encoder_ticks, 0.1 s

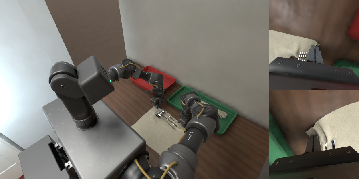R joints 79 -2 -117 51 -62 7 57, 592 -76 834, 0 0 -100, -100 0 0, 2. L joints 81 11 -120 62 -58 6 55, 595 174 833, 0 0 -100, 100 0 0, 2. Torso joints 824. Base. Camera 10 -310 1755, 44 58 -68, 73 -67 -9
2946,2026,714,2631,1343,2132,2701,2,2972,2174,687,2755,1386,2119,2677,2,824,0,0,2048

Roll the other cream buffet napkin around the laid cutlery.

2942,2029,715,2637,1344,2126,2704,5,2969,2176,688,2763,1388,2112,2681,0,824,0,0,2048
